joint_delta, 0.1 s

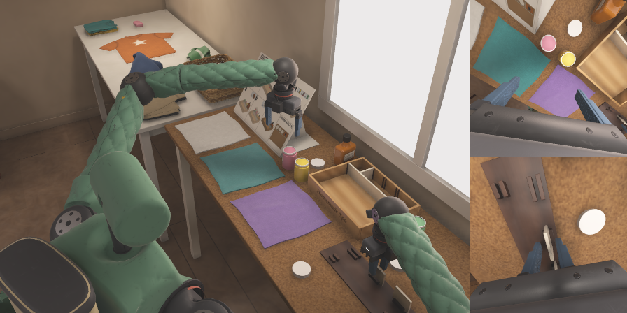R joints 113 76 -105 127 98 -92 -16, 582 -403 54, 0 0 -100, 91 -41 0, 28. L joints 112 32 -93 92 109 -97 61, 798 82 230, 0 0 -100, 0 -100 0, 110. Torso joints 488. Base. Camera -282 -662 1057, 60 54 -59, 65 -76 -4

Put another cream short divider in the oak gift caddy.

R519500469502496513500500 L501500500500500500500500 B500500500
